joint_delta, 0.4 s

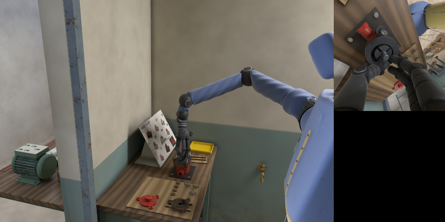R joints 107 55 -124 95 -59 31 -10, 745 -366 121, -14 40 -90, -77 53 36, 0, tips 0 -10 177, 15 10 178, -15 6 178. Torso joints 734. Base. Camera 295 1045 882, 35 -89 -30, -93 -37 1

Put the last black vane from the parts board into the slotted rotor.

R500500500500500500500508t500494500i500505500m500508500 B500500500
